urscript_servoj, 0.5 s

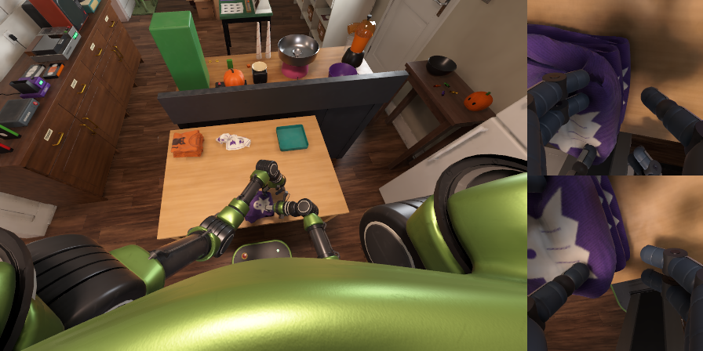R joints -2 -29 106 57 -61 84, 318 -103 80, 19 21 -96, -27 -93 -25, 45, tips 0 -32 146, 12 30 147, -12 31 147. L joints -39 16 68 29 -73 122, 417 -102 80, -12 20 -97, -7 -98 -19, 46, tips 0 32 146, 12 -31 147, -12 -31 147. Torso joints 797. Base. Camera 93 -10 982, 43 -6 -90, -15 -99 0
servoj([-0.0412, -0.5084, 1.8433, 1.0015, -1.0715, 1.4721]) # right
rq_move(163) # right
set_thumb([0.000, -0.032, 0.146]) # right
set_index([0.012, 0.030, 0.147]) # right
set_middle([-0.012, 0.031, 0.147]) # right
servoj([-0.6784, 0.2722, 1.1817, 0.5014, -1.2729, 2.1295]) # left
rq_move(163) # left
set_thumb([0.000, 0.032, 0.146]) # left
set_index([0.012, -0.031, 0.147]) # left
set_middle([-0.012, -0.031, 0.147]) # left
set_torso([0.797])
set_base([0.000, 0.000, 0.0000])

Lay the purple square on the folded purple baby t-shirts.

servoj([0.1355, -0.4956, 1.9978, 0.9164, -1.3252, 1.5192]) # right
rq_move(162) # right
set_thumb([0.000, -0.032, 0.145]) # right
set_index([0.012, 0.031, 0.147]) # right
servoj([-0.6397, 0.2530, 1.3806, 0.5094, -1.4010, 2.1833]) # left
rq_move(162) # left
set_base([0.000, 0.000, 0.0001])
